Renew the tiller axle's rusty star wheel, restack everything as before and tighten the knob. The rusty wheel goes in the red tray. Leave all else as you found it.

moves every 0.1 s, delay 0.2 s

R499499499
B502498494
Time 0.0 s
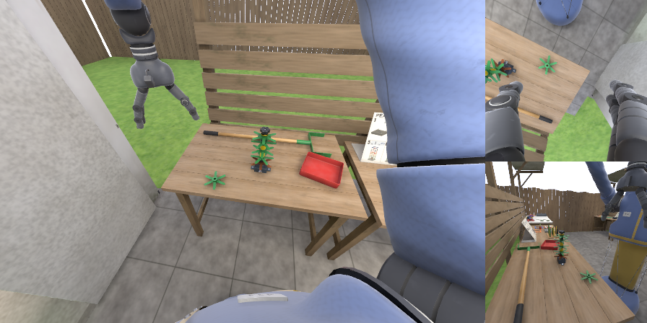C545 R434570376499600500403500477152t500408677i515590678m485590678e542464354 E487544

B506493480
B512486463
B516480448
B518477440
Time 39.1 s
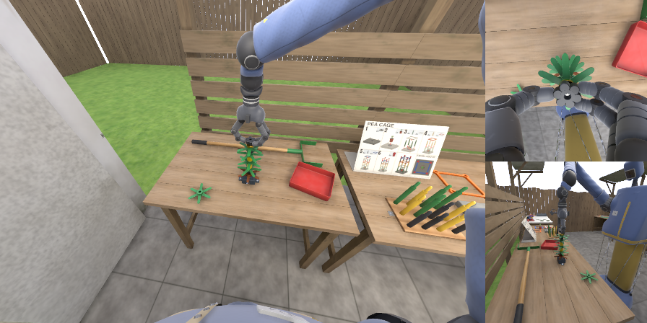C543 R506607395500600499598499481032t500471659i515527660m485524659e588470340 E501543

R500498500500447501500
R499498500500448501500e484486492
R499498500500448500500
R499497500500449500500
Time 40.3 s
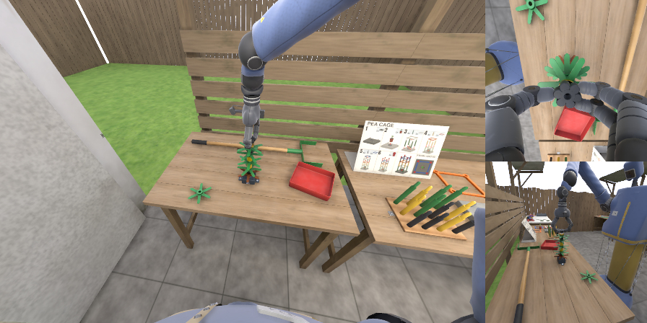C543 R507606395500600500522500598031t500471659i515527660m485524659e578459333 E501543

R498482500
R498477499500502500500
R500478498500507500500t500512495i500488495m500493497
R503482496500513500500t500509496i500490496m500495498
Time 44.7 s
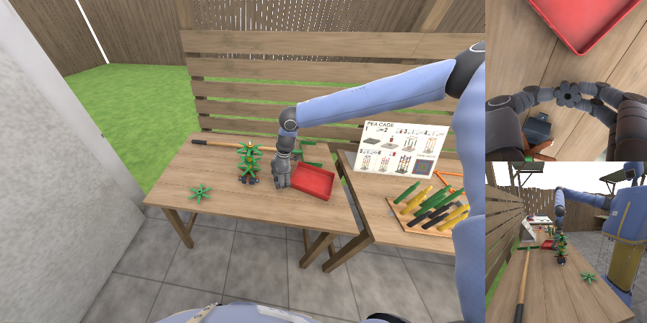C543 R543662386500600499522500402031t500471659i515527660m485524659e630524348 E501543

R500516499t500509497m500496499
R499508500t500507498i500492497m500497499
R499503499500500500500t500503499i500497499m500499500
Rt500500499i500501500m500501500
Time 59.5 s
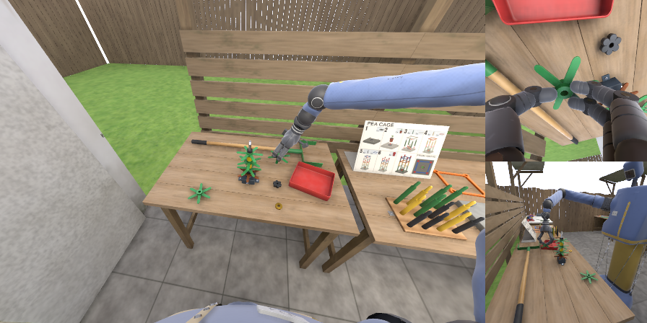C543 R548647417470595511440490420018t500474659i515516661m485514662e647525335 E501543

R500530500
R500524499
R500514499
R499507499t500512495i500489495m500489493
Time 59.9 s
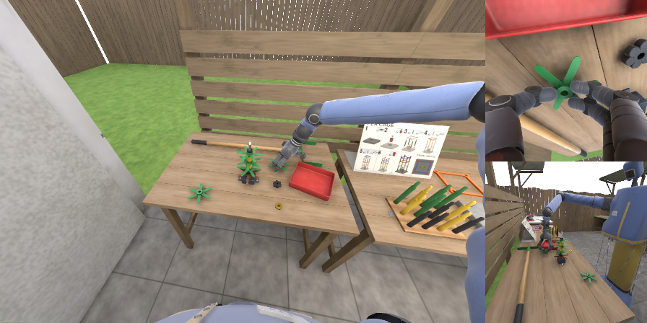C543 R550663418470594513437490423018t500474659i515516661m485514662e647535337 E501543

R499502499t500504499i500496499m500496498
R499501499t500499500i500501500m500501500
Rt500498500i500502500m500502500
Rt500496500i500504500m500504500
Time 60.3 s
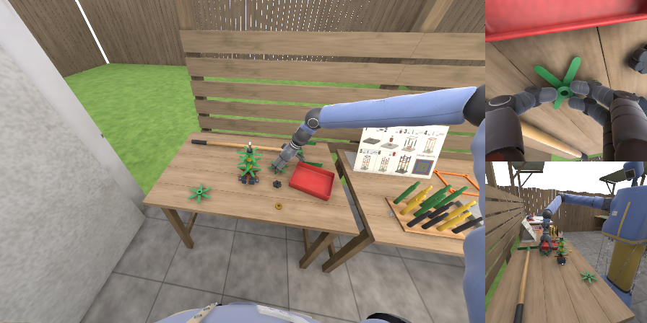C543 R550666419470594513437491423018t500474659i515516661m485514662e647538338 E501543

Rt500495500i500505501m500505500
Rt500489500i500514500m500515499
R499500498t500489502i500517500
Rt500491502i500517499m500510499
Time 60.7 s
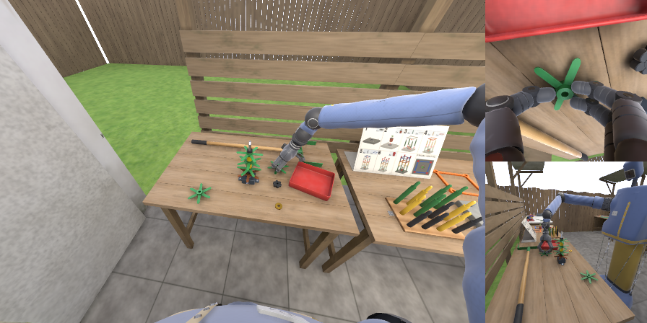C543 R550667419470594513437491423025t500470658i515518660m485518662e646538338 E501543

R499499499t500494502i500512499
R499494499t500503500i500501500
R499487499t500505499i500496500m500500499
R499474497500501500500t500507499i500494500
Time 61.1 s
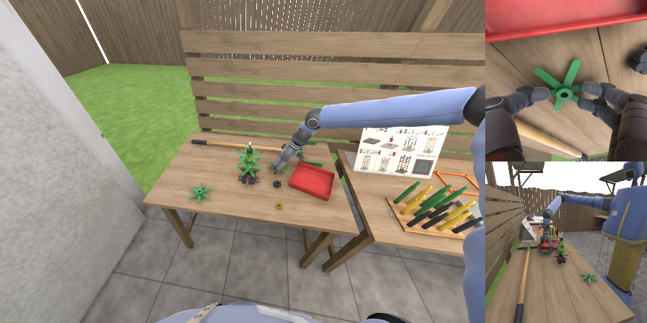C543 R550667419470594514437491423049t500461659i515536659m485530661e647538338 E501543

R498463494e504481493
R496454488499502500500i500500501
R493451483499502500500t500504499i500499500m500498499
R490451479499502500500t500501500m500500501
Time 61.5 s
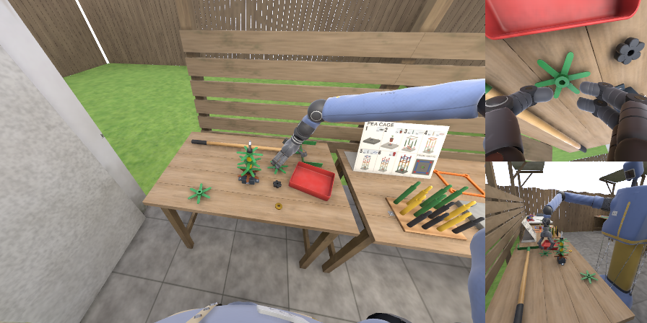C543 R550657417470594514436491424040t500467658i515531660m485530660e648533336 E501543

R487451476499502500500t500503500i500496500m500498500e505476488
R482454474499502500500t500501500i500499500m500499500e503477490
R478456472499502500500i500497500m500498500e501479492
R474459472499502500500t500501499m500498499e498480495
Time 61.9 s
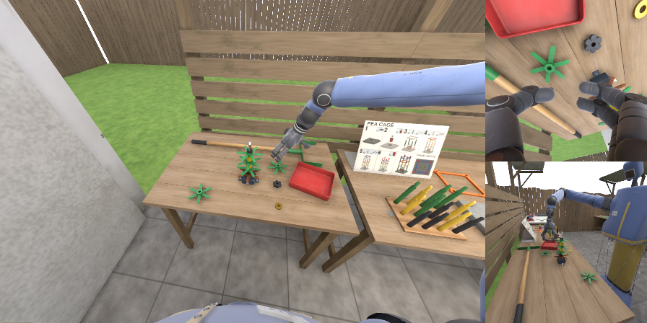C543 R546637409470594515433490426037t500470658i515530660m485529660e652523330 E501543

R470463473499502500500t500501500i500499500m500499500e492481500
R464467475499502500500t500502500i500498500m500498500e487482505
R460471477499502501500t500500501i500500501m500500501e483484509
R459478483499503501500e479487513
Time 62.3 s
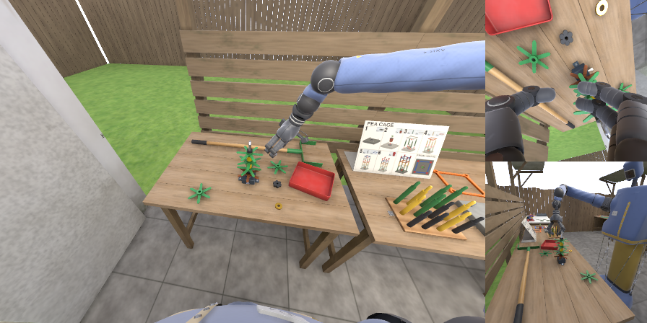C543 R536620398470594515431490428033t500471658i515527660m485527659e650513328 E501543

R460484489499503501500i500501500e477489515
R463491496499503501500
R467496502499503501500
R472504508499503501500
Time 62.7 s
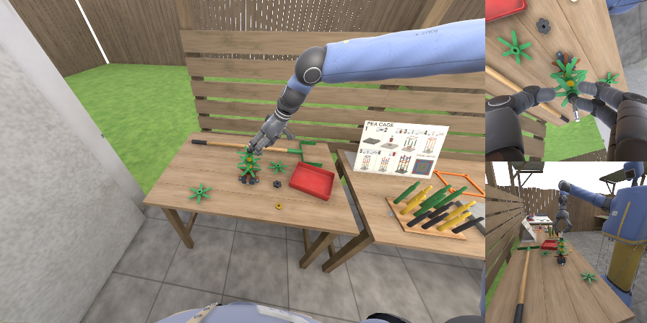C543 R518610390470594516428489432033t500471659i515527660m485527660e641506333 E501543

R479511512499503501500
R487515510500503501500
R493515506t500504500i500496500m500495500
R496511502t500505500i500495500
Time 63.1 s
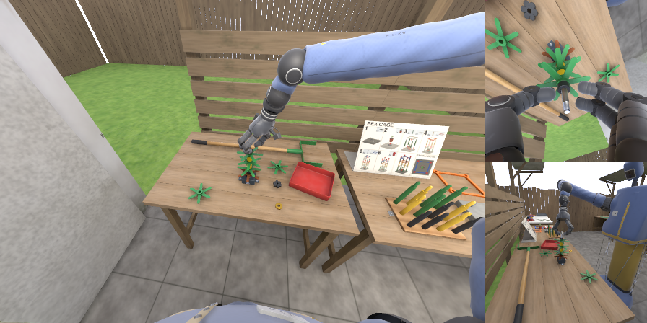C543 R508613394470594515425487436033t500471659i515528660m485527660e632507341 E501543

R498507501t500505500i500495500m500495500
Rt500503500i500495500m500495500
R499500499t500502500i500495500m500495500
Rt500502500i500495500m500495500
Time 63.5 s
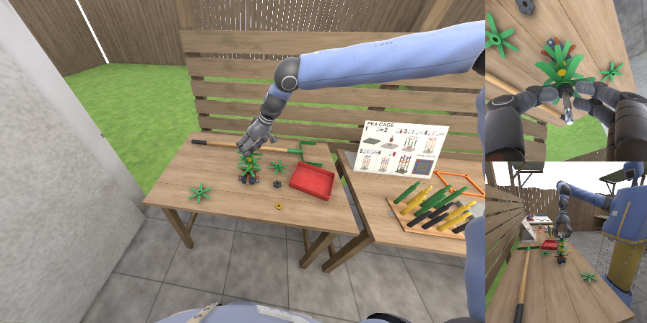C543 R506618396470594516424486436024t500476659i515523660m485522660e630510343 E501543

Rt500498500i500495500m500495500
Ri500495500m500495500
Ri500495500m500495500
Ri500495500m500495500
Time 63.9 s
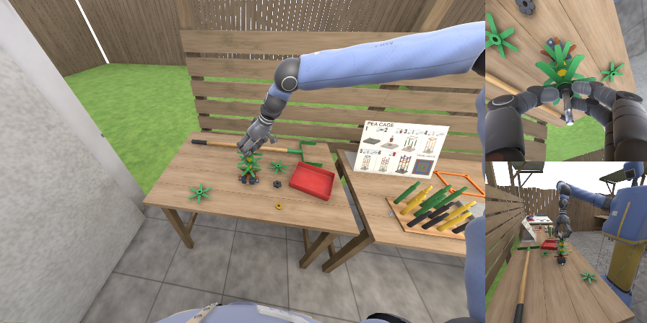C543 R506618396470594516424487436018t500476659i515517660m485517660e630511343 E501543

Ri500495500m500498500
Rt500503500i500499500m500499499
Rt500506498i500498498m500497498
Rt500509497i500496497m500495497
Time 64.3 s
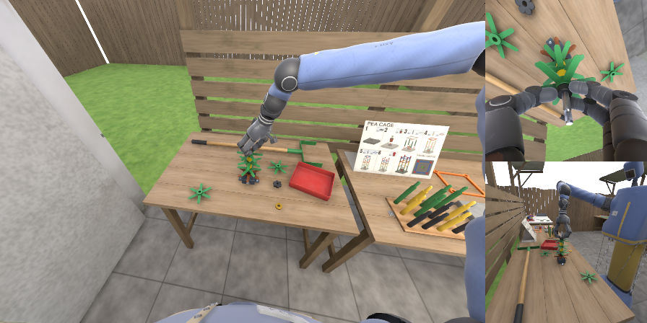C543 R506618396470594516424487436016t500474659i515513661m485513661e630511343 E501543

Rt500507497
hold
R499496499t500505498e499496499
R499491499e499494498
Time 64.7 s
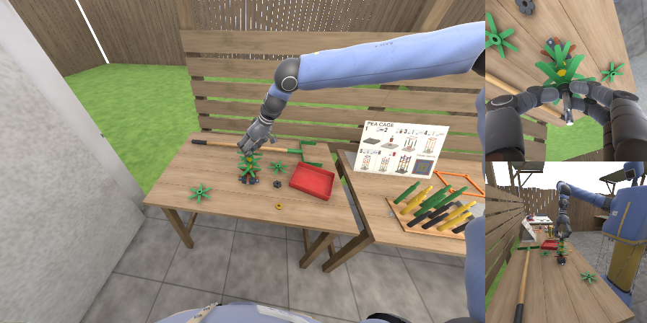C543 R506618396470594516424486436015t500477659i515514661m485514661e630511343 E501543

R499482499t500506498
R499475499t500506497i500494497m500494496
R499471499
R499468500m500493496
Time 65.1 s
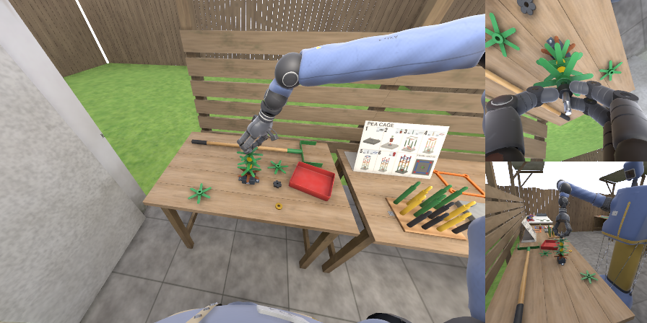C543 R506613396470594516424487436015t500477659i515514661m485514661e630508342 E501543

R498466500i500494496e499483492
R498468498499501499500t500507497e499482492
R496474490499506500500e499486493
R493482481500510500500
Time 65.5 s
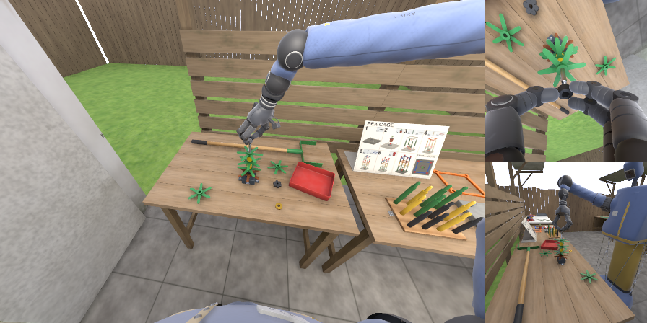C543 R506600396470594516424487437015t500477659i515514660m485514661e630501339 E501543

R490498469500512500500i500493496m500492496
R488515462499512500500
R488531461499512500500e493510510
R488540465499510500500e489513514
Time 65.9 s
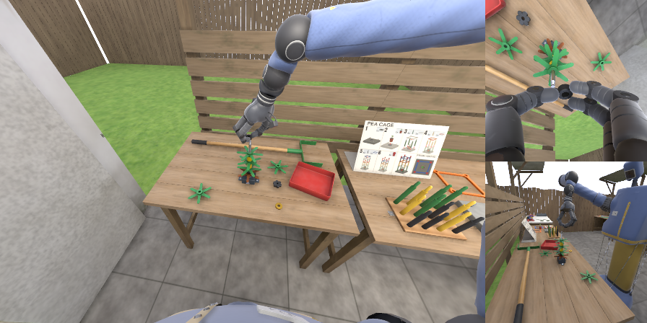C543 R504595389472594520417486446015t500477659i515514660m485514661e629496337 E501543

R488545468499509500500
R489548471500509500500
R490549475500508500500e484528522
R490550477500508500500e481530523
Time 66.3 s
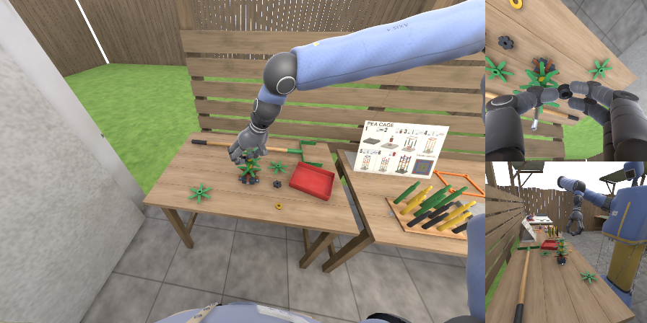C543 R499614373475594523409485462015t500477659i515514660m485514661e624501343 E501543

R489551480499508500500e477531523
R488552481499508501500e476534522
R489552484500509501500e475536521
R490551486500509500500
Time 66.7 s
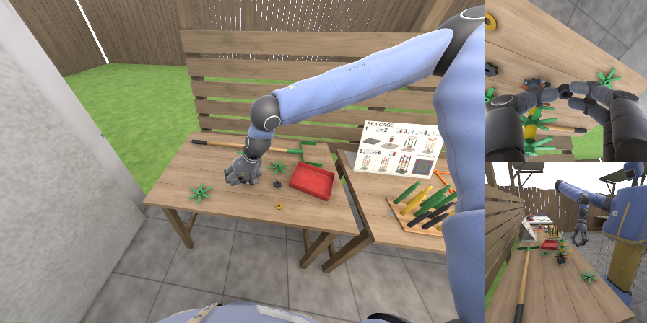C543 R496633365478594525405485472015t500477659i515514660m485514661e614513353 E501543

R492548490500508500500
R495542494500507500500
R497534496500505500500e492528508
R499526498
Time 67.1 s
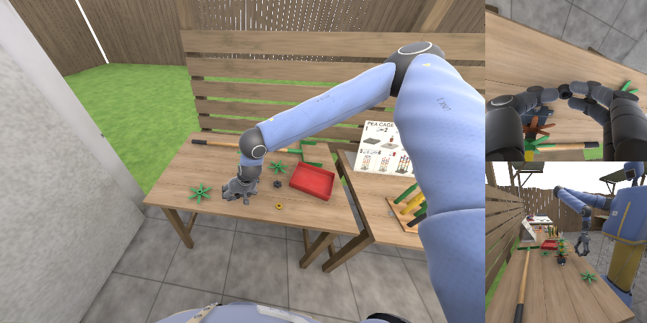C543 R492658359481594527402484486015t500477659i515514660m485514661e602528362 E501543

R499517499
R499510499t500505498i500495497m500494497
R499503499t500502499i500498499m500498499
R499500499t500499500i500501500m500501500
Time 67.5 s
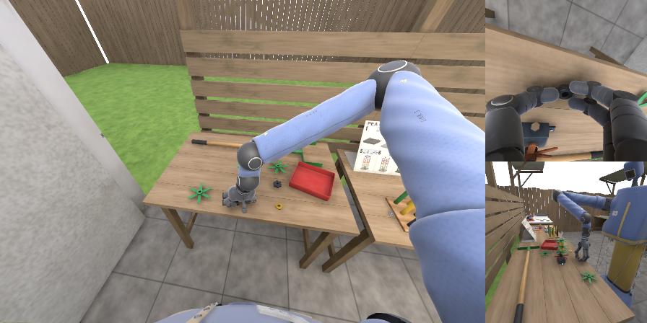C543 R491668359482594528402484489015t500477659i515514660m485514661e599538365 E501543

Rt500498500i500502500m500502500
Rt500496500i500504500m500504500
Rt500495500i500505500m500505500
Rt500493500i500511500m500512499
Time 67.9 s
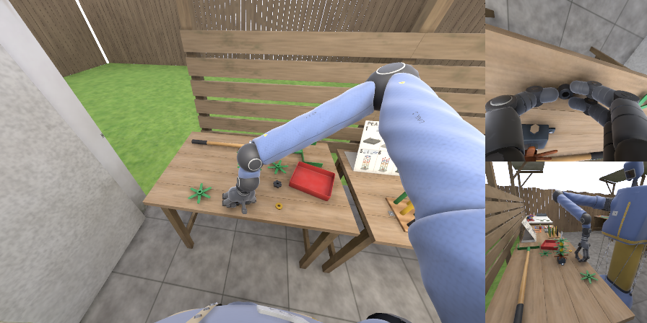C543 R491669359482594528402484489016t500476659i515515661m485515661e599539365 E501543

Rt500497500
hold
Rt500499500i500506500m500505500
R499493499m500503500
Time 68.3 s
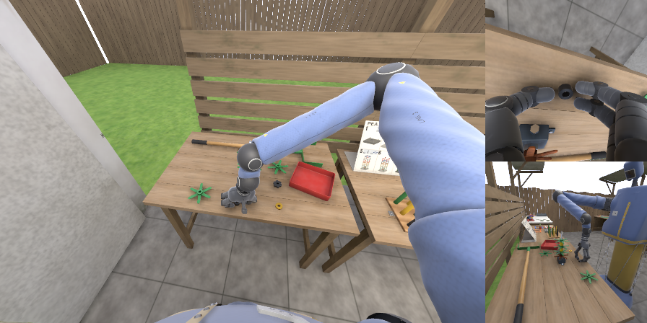C543 R491669359482594528402484489032t500470659i515524661m485524660e599539365 E501543

R500486500
R501474501501498500500
R503464502501495499500e515471491
R507454505500493499500e521465486
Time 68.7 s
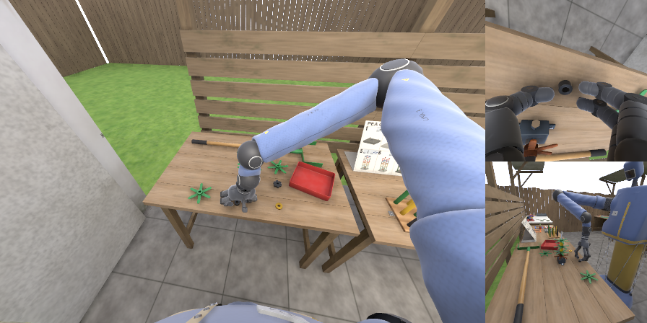C543 R492665359482594528402484489038t500469659i515530661m485529660e599537365 E501543

R511450508500493499500e530463481
R515449510500492499500e536465477
R517449511501491499500e537468474
R517449514501491499500e537469472
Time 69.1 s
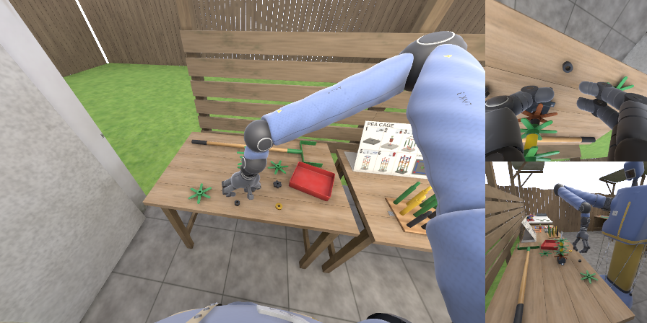C543 R496646362480594527403485479038t500469659i515530661m485529660e607523359 E501543

R517451516500490498500
R515454522500489498500
R513458528501487498500
R510469533501487498500e520491484
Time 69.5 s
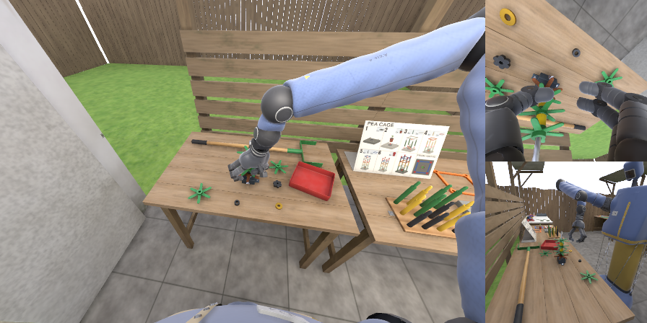C543 R503625368478594525407487465038t500469659i515530661m485529660e621509348 E501543

R505479537501488499500e511495491
R502489536501490499500
R501496532501492499500
R499505527501492499500
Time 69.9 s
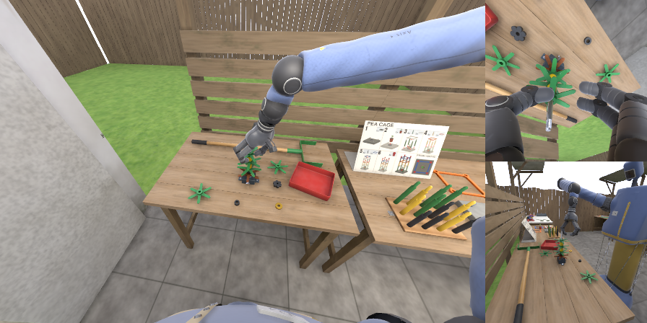C543 R507614383475594521415489448038t500469659i515530661m485529660e629504341 E501543

R498512523501492499500
R496516515501495499500
R496516507e497509506
R496511501501499500500
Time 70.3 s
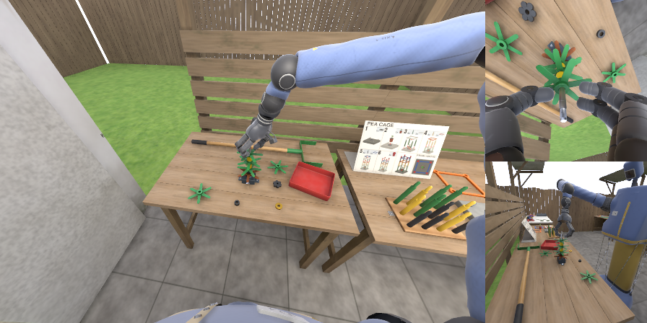C543 R507617394474595519422491438038t500469659i515530661m485529660e628507343 E501543

R497506500t500506500i500495500m500495500
Rt500507500
Ri500494500m500495500
Rt500498500i500495500m500495500
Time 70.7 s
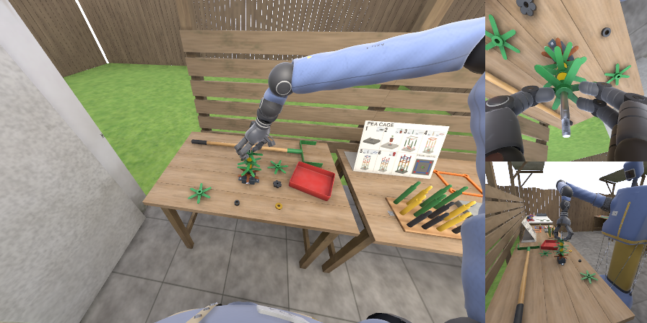C543 R506621395474595519423491437037t500470658i515530660m485529660e626509345 E501543

R498500499i500495500m500495500
Ri500495500m500495500
Ri500495500m500495500
Ri500495500m500495499
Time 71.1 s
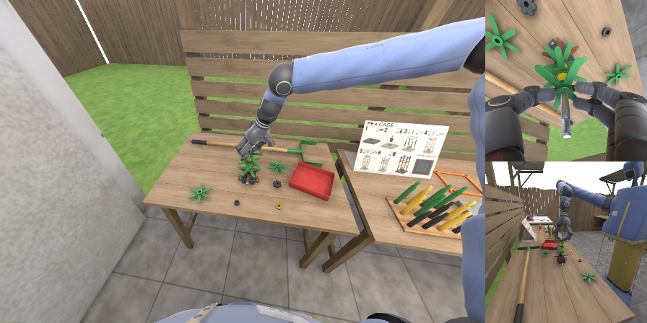C543 R506621396474595519423492437028t500472658i515523660m485522660e626509345 E501543

Ri500495500m500495499
Ri500495500m500495500
Ri500495500m500495500
Ri500501500m500496500
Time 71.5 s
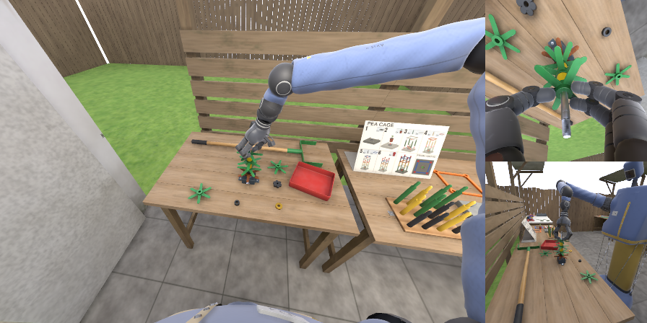C543 R506621396474595519423492437023t500471658i515517660m485517660e626509345 E501543

Ri500501500m500495500
Rt500506499i500498499m500498499
Rt500511497i500493497m500494496
Rt500516494i500489495m500490493
Rt500515494i500487494m500488492
Rt500516494i500486494m500487492
R499497499
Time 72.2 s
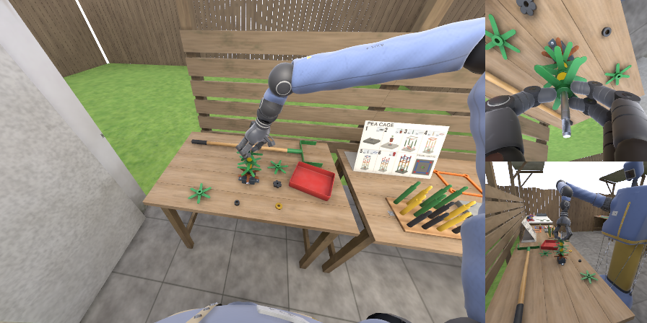C543 R506621396474595519423492437019t500473658i515516660m485514661e626509345 E501543

R499493499m500486492
R499485499t500514494i500487493m500487492
R499478499t500511495i500489494m500488493
R499473498
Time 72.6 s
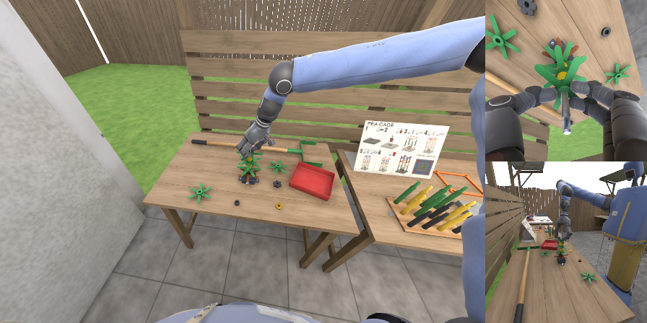C543 R506620396474595519423491437018t500474659i515516661m485514662e626509345 E501543

R499472498t500513494i500488493m500487492e501486493
R499472499t500514493i500487493m500486491e500485493
R498472499t500515492i500486492e500485493
R499472500
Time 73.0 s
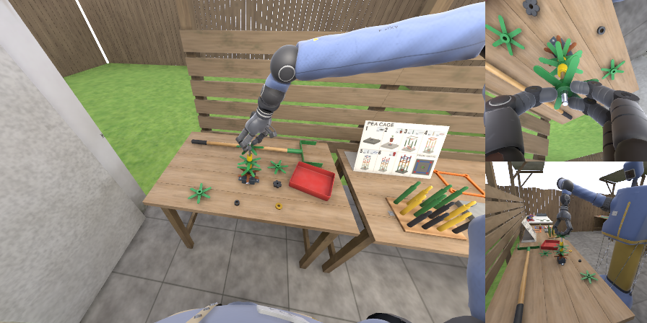C543 R506611395474595519422491437018t500474659i515516661m485514661e627504342 E501543

R499472499
R499473498
R499475495500499500500
R501481485500498500500
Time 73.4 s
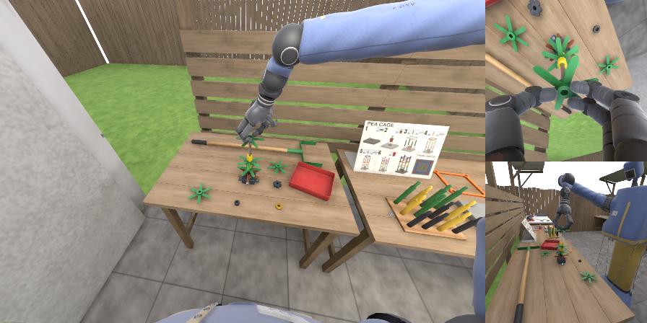C543 R506598395474595519423491437017t500474659i515516661m485513661e627498339 E501543

R503489473500496499500e512495489
R506506463500496499500e515501490
R507522458499496500500e518511493
R508534460499496500500e519521498
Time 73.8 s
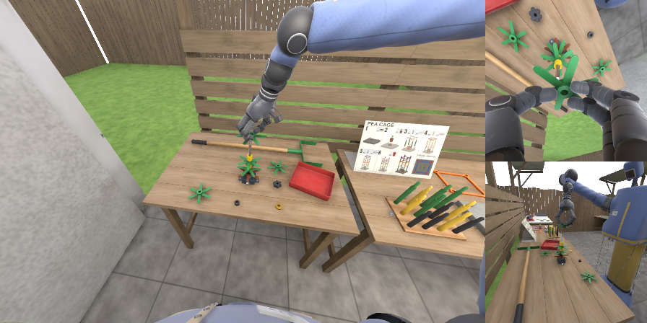C543 R507592388473595519425492434017t500474659i515516661m485513661e630494336 E501543

R508539464499496500500e516524501
R507543468499496500500e514526503
R507545471500497500500e513528504
R507546474500497500500e511531505
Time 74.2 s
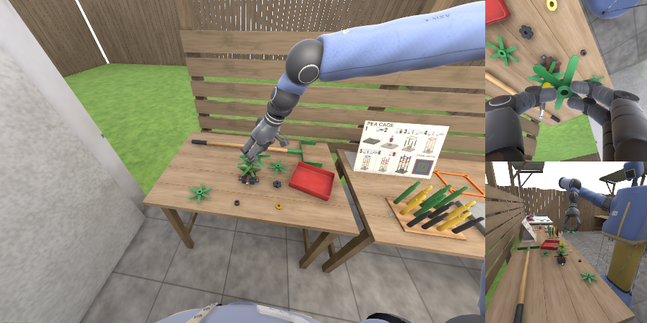C543 R510605373473595517428492431017t500474659i515516661m485513661e636500335 E501543

R507547476500496500500e511533505
R506550480499496500500e508535507
R504551484499496500500e505538509
R502552490500497500500e502539510
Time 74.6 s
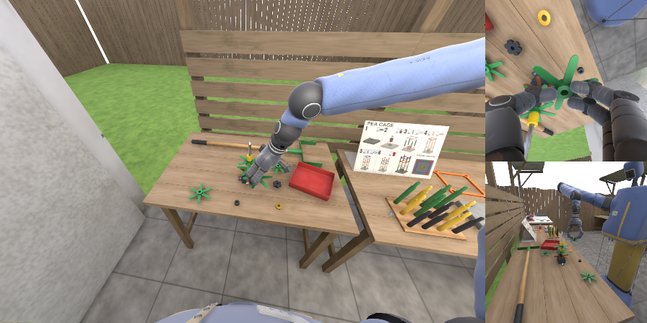C543 R514629362472595515433491427017t500474659i515516661m485513661e639512337 E501543

R501552494500498500500e500541510
R500547497500498500500e500537508
R500540498e502532505
R499532498e501527504
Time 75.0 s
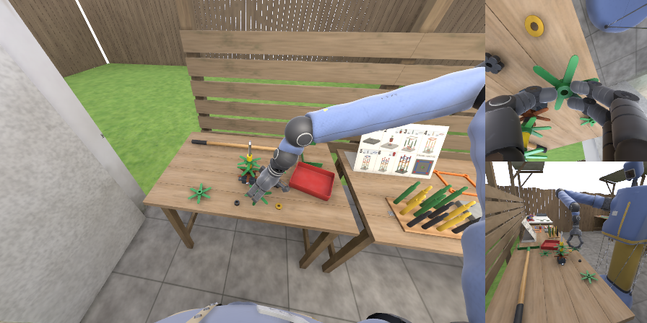C543 R515652358471595513436491424017t500474659i515516661m485513661e639528342 E501543

R499524498e500521503
R499515499
R499508499t500511495i500489495m500490494
R499503499t500504498i500496498m500497498
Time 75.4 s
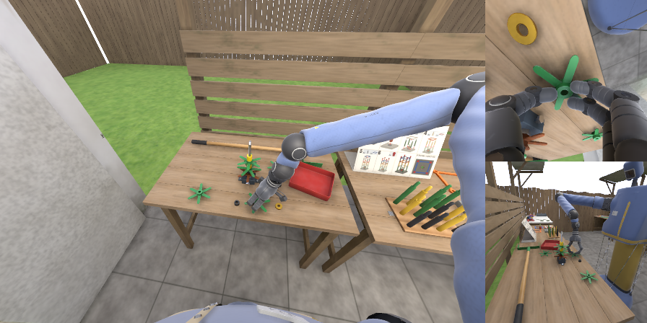C543 R515664358471595513436491424017t500474659i515516661m485513661e638539345 E501543

Rt500499500i500501500m500501500
R499501499t500498500i500502500m500503500
Rt500496500i500504500m500504500
Rt500495500i500505500m500505500
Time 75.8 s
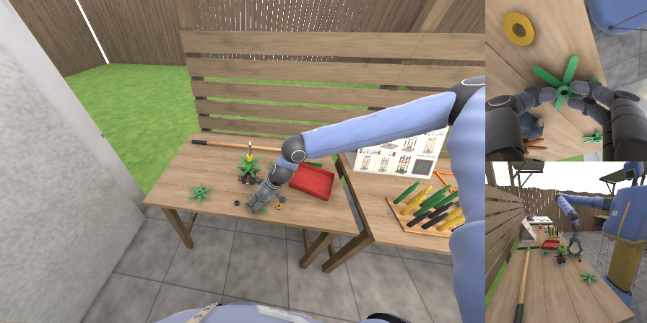C543 R515667358471595513436491424019t500473659i515516661m485513661e638541345 E501543

Rt500489500i500515500m500516499
Rt500489501i500517500m500514499
Rt500491502i500516500
Ri500511500m500504500
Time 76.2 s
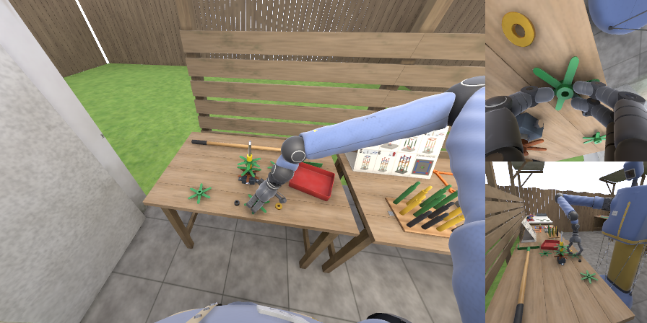C543 R515667358471595513436491424034t500466658i515524660m485523661e638541345 E501543

R499498500t500504500i500500501
R499493500t500506500i500496501
R499486500t500507499i500494500
R500474501500499500500
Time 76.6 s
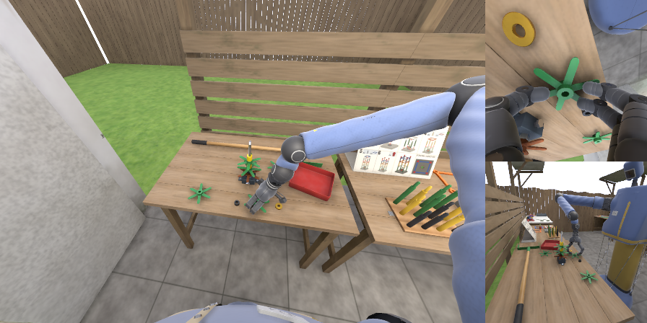C543 R515667358471595513436491424049t500461659i515536660m485530660e638541345 E501543

R500464505i500499499m500499499e507476491
R501456512499498500500t500501500i500499500m500500499e509468488
R502453519499498501500e508469486
R501451524499498501500
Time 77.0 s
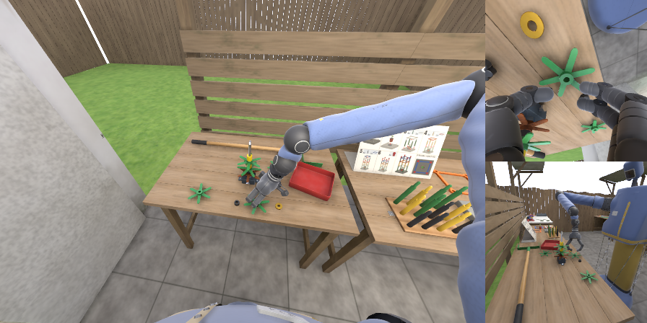C543 R515655360471595513437491423039t500468659i515530660m485529660e640534343 E501543

R500453527t500503500i500497500m500498501
R497455530499498500500t500502499i500498499m500499500
R494459532t500502500i500498500m500498501e497477496
R491465533500498501500t500502499i500498499m500499499
